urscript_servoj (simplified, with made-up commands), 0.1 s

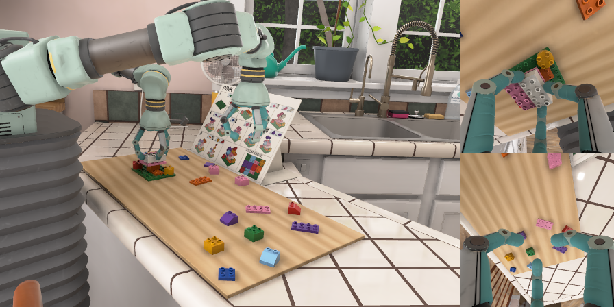R joints 113 45 -114 84 -105 101 -121, 551 -319 194, 0 0 -100, 57 -82 0, 47, tips 0 -32 133, 27 16 132, -27 16 132. L joints 92 16 -102 94 -119 97 -46, 493 33 72, 1 4 -100, -8 -100 -4, 48, tips 0 20 141, 37 -10 145, -37 -11 145. Torso joints 351. Base. Camera -137 -999 442, 65 70 -28, 74 -67 5
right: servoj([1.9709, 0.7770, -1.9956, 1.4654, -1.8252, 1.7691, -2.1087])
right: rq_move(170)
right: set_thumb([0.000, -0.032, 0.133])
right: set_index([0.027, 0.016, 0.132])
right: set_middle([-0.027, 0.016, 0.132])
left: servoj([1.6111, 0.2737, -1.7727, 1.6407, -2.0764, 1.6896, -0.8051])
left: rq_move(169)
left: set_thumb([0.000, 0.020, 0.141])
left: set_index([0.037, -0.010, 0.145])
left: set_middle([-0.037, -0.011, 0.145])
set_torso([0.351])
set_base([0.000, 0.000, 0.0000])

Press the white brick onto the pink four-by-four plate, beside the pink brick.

right: servoj([1.9701, 0.7756, -1.9957, 1.4626, -1.8247, 1.7692, -2.1102])
right: set_index([0.028, 0.015, 0.133])
right: set_middle([-0.028, 0.015, 0.133])
left: servoj([1.5912, 0.2648, -1.7867, 1.6354, -2.0993, 1.6739, -0.7888])
left: rq_move(195)
left: set_thumb([0.000, 0.018, 0.140])
left: set_index([0.007, -0.006, 0.135])
left: set_middle([-0.006, -0.007, 0.135])
set_base([0.000, 0.000, 0.0003])
